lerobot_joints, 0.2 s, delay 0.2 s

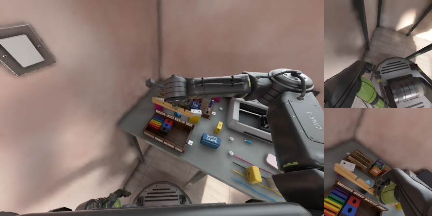R joints 94 26 -92 118 58 -106 117, 455 -86 950, 6 1 -100, 86 -50 4, 0, tips 15 42 124, 24 54 125, 6 54 125, -10 42 56, -22 42 51. L joints -44 12 5 108 41 -56 8, 110 187 554, -40 -54 -74, -85 -8 52, 96, tips 15 12 123, 21 -106 124, 4 -106 125, -13 -107 122, -28 -104 102. Torso joints 370. Base. Head -2 48. Camera 99 -3 1337, 67 -2 -74, -3 -100 0
{"right_j1.pos": 94.2, "right_j2.pos": 26.4, "right_j3.pos": -91.9, "right_j4.pos": 117.6, "right_j5.pos": 57.7, "right_j6.pos": -106.2, "right_j7.pos": 117.4, "right_grip.pos": 0, "right_thumb_x.pos": 15.1, "right_thumb_y.pos": 41.7, "right_thumb_z.pos": 123.6, "right_index_x.pos": 23.8, "right_index_y.pos": 53.7, "right_index_z.pos": 125.0, "right_middle_x.pos": 6.0, "right_middle_y.pos": 53.7, "right_middle_z.pos": 125.0, "right_ring_x.pos": -9.9, "right_ring_y.pos": 41.9, "right_ring_z.pos": 56.3, "right_little_x.pos": -21.7, "right_little_y.pos": 41.5, "right_little_z.pos": 51.1, "left_j1.pos": -44.2, "left_j2.pos": 12.3, "left_j3.pos": 4.7, "left_j4.pos": 107.7, "left_j5.pos": 41.5, "left_j6.pos": -55.8, "left_j7.pos": 7.6, "left_grip.pos": 100, "left_thumb_x.pos": 15.0, "left_thumb_y.pos": 12.0, "left_thumb_z.pos": 123.1, "left_index_x.pos": 21.1, "left_index_y.pos": -105.7, "left_index_z.pos": 124.2, "left_middle_x.pos": 4.0, "left_middle_y.pos": -106.2, "left_middle_z.pos": 125.3, "left_ring_x.pos": -12.6, "left_ring_y.pos": -106.9, "left_ring_z.pos": 121.5, "left_little_x.pos": -28.2, "left_little_y.pos": -104.4, "left_little_z.pos": 102.2, "t1.pos": 369.6, "forward.pos": 0.0, "left.pos": 0.0, "turn_left.pos": 0.0, "pan.pos": -1.9, "tilt.pos": 47.8}

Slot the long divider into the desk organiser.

{"right_j1.pos": 102.6, "right_j2.pos": 17.5, "right_j3.pos": -105.2, "right_j4.pos": 128.4, "right_j5.pos": 65.9, "right_j6.pos": -103.1, "right_j7.pos": 140.6, "right_grip.pos": 0, "right_thumb_x.pos": 22.2, "right_thumb_y.pos": 84.9, "right_thumb_z.pos": 93.6, "right_index_x.pos": 17.8, "right_index_y.pos": 30.2, "right_index_z.pos": 112.0, "right_middle_x.pos": 4.2, "right_middle_y.pos": 29.9, "right_middle_z.pos": 109.1, "right_ring_x.pos": -10.0, "right_ring_y.pos": 42.2, "right_ring_z.pos": 56.2, "right_little_x.pos": -21.2, "right_little_y.pos": 41.2, "right_little_z.pos": 51.3, "left_j1.pos": -43.9, "left_j2.pos": 12.3, "left_j3.pos": 4.6, "left_j4.pos": 106.9, "left_j5.pos": 41.6, "left_j6.pos": -55.4, "left_j7.pos": 7.2, "left_grip.pos": 100, "left_thumb_x.pos": 15.0, "left_thumb_y.pos": 11.9, "left_thumb_z.pos": 123.1, "left_index_x.pos": 21.1, "left_index_y.pos": -105.6, "left_index_z.pos": 124.2, "left_middle_x.pos": 4.0, "left_middle_y.pos": -106.2, "left_middle_z.pos": 125.3, "left_ring_x.pos": -12.6, "left_ring_y.pos": -106.9, "left_ring_z.pos": 121.5, "left_little_x.pos": -28.2, "left_little_y.pos": -104.3, "left_little_z.pos": 102.2, "t1.pos": 374.4, "forward.pos": -0.1, "left.pos": -0.2, "turn_left.pos": 0.0, "pan.pos": -1.9, "tilt.pos": 47.8}
